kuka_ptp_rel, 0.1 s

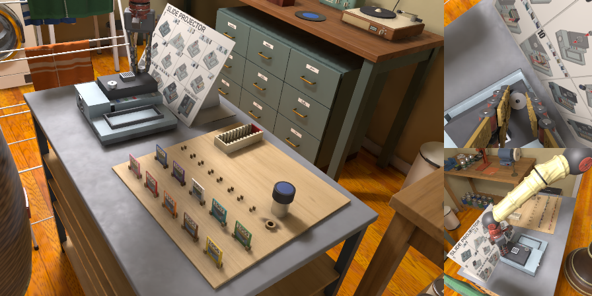R joints -44 67 14 42 0 56 -22, 614 565 130, 1 0 -100, 92 -40 0, 25. Torso joints 396. Base. Camera 226 -590 671, 44 69 -58, 87 -48 10

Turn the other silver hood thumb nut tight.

PTP_REL {A1 -0.05, A2 0.08, A3 -0.06, A4 -0.06, A5 -0.23, A6 0.10, A7 13.09}
GRIP(14.0)
